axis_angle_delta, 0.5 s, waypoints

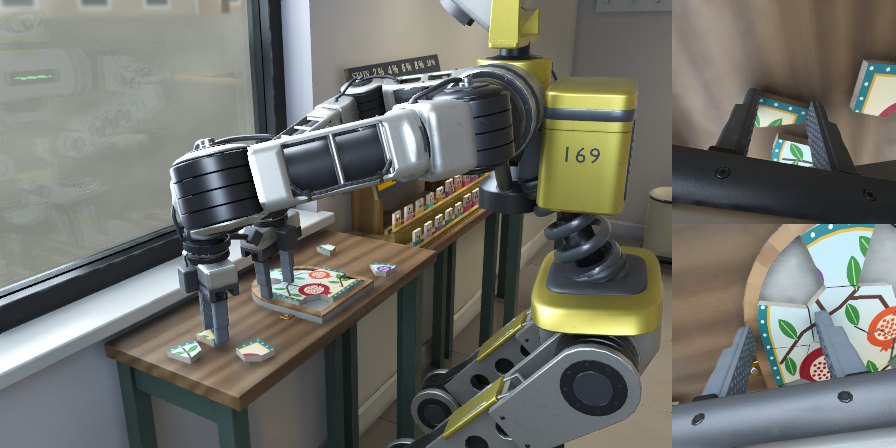R 414 61 35, -1 -10 -100, -16 -98 10, 52. L 437 221 21, 0 0 -100, -82 57 0, 41. Base. Camera -106 953 488, 39 -86 -32, -91 -40 -3

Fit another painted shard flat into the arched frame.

right position: 0.0 -0.1 0.7; rotation: -0.01 0.02 1.00 0.3; gripper: 4.6
left position: 0.0 0.0 0.9; gripper: 3.6
